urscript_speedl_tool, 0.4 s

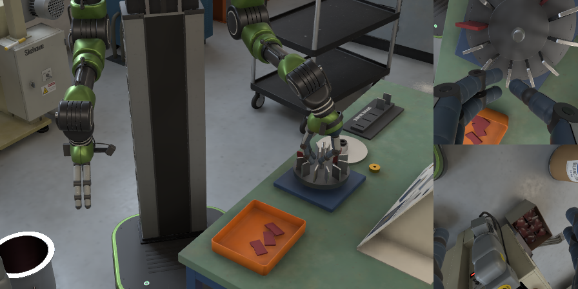R -343 1011 1299, 1 96 -27, 11 -27 -96, 126, tips 0 -75 146, 12 74 147, -12 74 147. L 264 960 1376, -9 100 4, 94 10 -33, 7, tips 0 13 145, 12 -12 147, -12 -11 147. Base. Camera 1084, 0 55 83, 100 0 0

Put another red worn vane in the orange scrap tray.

speedl(in_tool([0.000, 0.000, 0.000, 0.00, 0.00, 0.00]), a=5) # right
rq_move(0) # right
set_thumb([0.000, 0.000, 0.000]) # right
set_index([0.000, 0.000, 0.000]) # right
set_middle([0.000, 0.000, 0.000]) # right
speedl(in_tool([0.022, -0.021, -0.035, -0.12, -0.16, -1.65]), a=5) # left
rq_move(238) # left
set_thumb([0.000, 0.000, 0.000]) # left
set_index([0.000, 0.000, 0.000]) # left
set_middle([0.000, 0.000, 0.000]) # left
set_base([0.000, 0.000, 0.000])
